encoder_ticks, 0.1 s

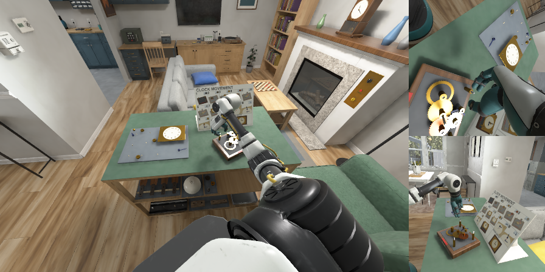R joints 25 38 88 45 -97 -70, 473 -474 129, 3 -46 -89, 41 82 -41, 27, tips 15 26 124, 24 67 125, 7 68 125, -10 40 66, -21 39 60. Torso joints 444. Base. Head -35 46. Camera 58 -52 698, 57 -40 -72, -58 -81 0
2330,2478,3047,2556,944,1253,27,15,26,124,24,67,125,7,68,125,-10,40,66,-21,39,60,444,0,0,2048,1645,2570

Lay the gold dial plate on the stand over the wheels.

2351,2375,3064,2393,827,994,27,15,25,124,24,67,125,7,68,125,-10,40,66,-21,39,60,444,0,0,2048,1645,2570
